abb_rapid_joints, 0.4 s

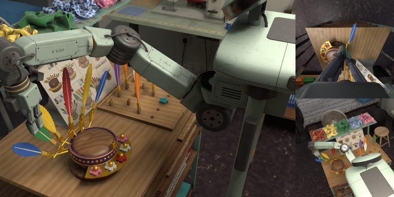R joints -5 122 -93 65 -63 110 162, 663 345 274, 0 -17 -98, 100 -1 0, 1. Torso joints 605. Base. Camera 54 896 874, 35 -76 -56, -91 -42 1
MoveAbsJ [-5.2,122.0,-93.1,65.1,-62.6,110.0,161.7], vmax, fine, tool0;
g_MoveTo 1.4;
Set_torso [605.5];
Set_base [0.0,0.0,0.0];

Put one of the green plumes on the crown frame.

MoveAbsJ [-3.8,121.6,-93.0,67.2,-62.5,108.9,162.3], vmax, fine, tool0;
g_MoveTo 0.0;
